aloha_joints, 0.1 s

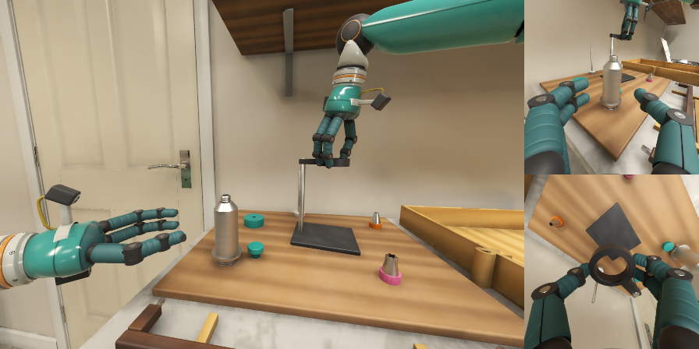R joints 97 61 -66 77 95 -93 -80, 576 -246 203, 12 6 -99, -47 88 -1, 55, tips 0 -37 145, 12 36 146, -12 35 146. L joints 63 66 -81 100 -139 -33 -61, 502 81 99, 36 -93 1, -93 -36 1, 64, tips 0 41 146, 12 -40 146, -12 -40 146. Torso joints 473. Base. Head -10 8. Camera 199 -16 226, 98 -17 -14, -17 -99 0
[1.097, 1.153, -1.413, 1.741, -2.433, -0.579, -1.067, 0.51, 0.000, 0.041, 0.146, 0.012, -0.040, 0.146, -0.012, -0.040, 0.146, 1.690, 1.066, -1.156, 1.350, 1.656, -1.615, -1.393, 0.44, 0.000, -0.037, 0.145, 0.012, 0.036, 0.146, -0.012, 0.035, 0.146, 0.473, 0.000, 0.000, 0.000, -0.173, 0.140]

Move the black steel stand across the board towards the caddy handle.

[1.096, 1.153, -1.412, 1.742, -2.432, -0.577, -1.069, 0.51, 0.000, 0.041, 0.146, 0.012, -0.040, 0.146, -0.012, -0.040, 0.146, 1.694, 1.069, -1.153, 1.349, 1.659, -1.622, -1.395, 0.31, 0.000, -0.006, 0.135, 0.012, 0.009, 0.140, -0.012, 0.008, 0.139, 0.474, 0.000, 0.000, 0.000, -0.172, 0.139]
